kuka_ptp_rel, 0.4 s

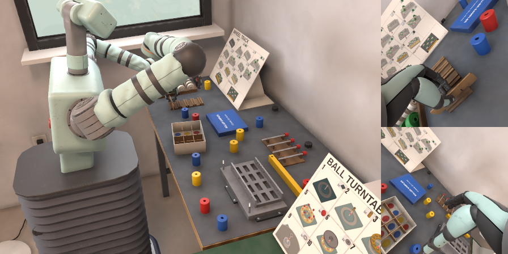R joints 123 40 -80 120 -135 108 -107, 404 24 1071, 0 0 -100, 100 0 0, 81, tips 13 -10 103, 18 89 104, 3 90 105. L joints 4 91 -20 114 66 -40 49, 433 428 820, 0 0 -100, -100 8 0, 10, tips 12 -28 104, 17 -51 105, 4 -50 105. Torso joints 215. Base. Camera 111 -1150 1648, 21 82 -53, 96 -29 -6

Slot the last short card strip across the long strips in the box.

L: PTP_REL {A1 0.12, A2 -0.55, A3 -0.19, A4 -0.07, A5 -0.50, A6 -0.23, A7 0.15}
L: GRIP(0.2)
L: SET_thumb({thumb_x 0.2, thumb_y -4.7, thumb_z 0.1})
L: SET_index({index_x 0.0, index_y 5.3, index_z 0.2})
L: SET_middle({middle_x 0.0, middle_y 6.8, middle_z 0.2})
